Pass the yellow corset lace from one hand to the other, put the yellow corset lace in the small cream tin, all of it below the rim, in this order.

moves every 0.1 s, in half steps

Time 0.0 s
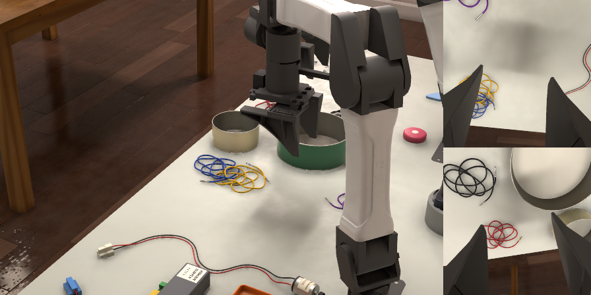C530 R551656606499600499454499411075 L539655530501600501453502412075

hold
L492506511500508500500
L482516526501518502500
L468526545502534504500
L458534562505546504500
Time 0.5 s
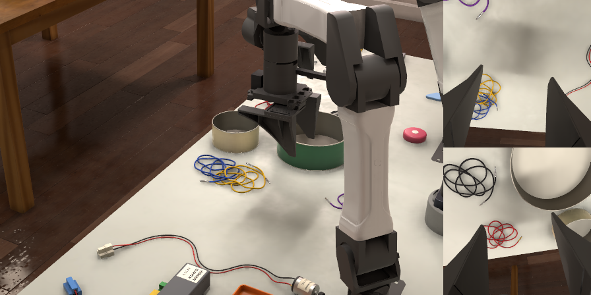C530 R551656606499600499454499411075 L538657532501600500448501414075

L449538574506556506500
L446540580507562505500
L445542583507564505500
L447544582506566506500
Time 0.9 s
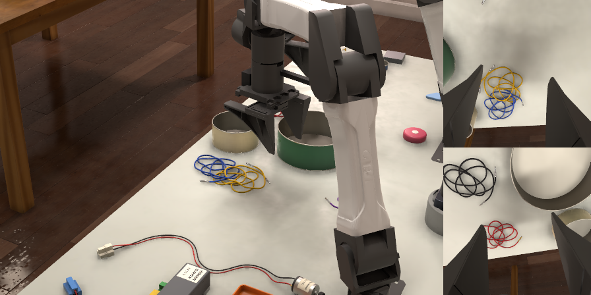C530 R551656606499600499454499411075 L531663543500600502429501429075

L448544581506566506500
L448542579506566506500
L449540574506564506500
L452536567503560505500
